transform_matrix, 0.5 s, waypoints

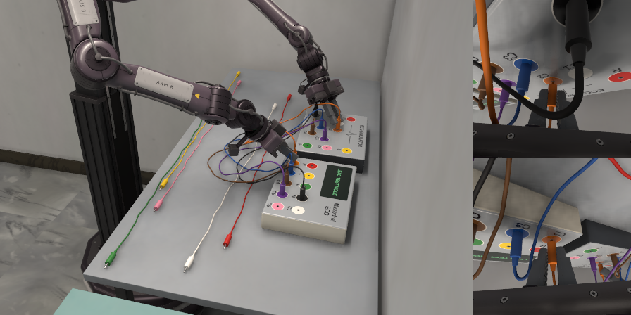R 559 -28 80, 53 48 -70, -68 73 -1, 12. L 616 219 81, 60 -39 -70, 54 84 0, 11. Base. Camera 888 -1051 751, -37 76 -54, 90 43 0
right matrix: -0.510 -0.680 0.527 0.559 -0.480 0.733 0.482 -0.028 -0.714 -0.007 -0.700 0.080; gripper: 0.012
left matrix: -0.590 0.543 0.597 0.616 0.383 0.840 -0.385 0.219 -0.711 0.001 -0.703 0.081; gripper: 0.011
base: 0.000 0.000 0.000

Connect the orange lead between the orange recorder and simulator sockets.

right matrix: -0.523 -0.680 0.514 0.555 -0.492 0.733 0.469 -0.030 -0.696 -0.007 -0.718 0.059; gripper: 0.000
left matrix: -0.604 0.541 0.584 0.612 0.392 0.841 -0.373 0.219 -0.694 0.004 -0.720 0.059; gripper: 0.000
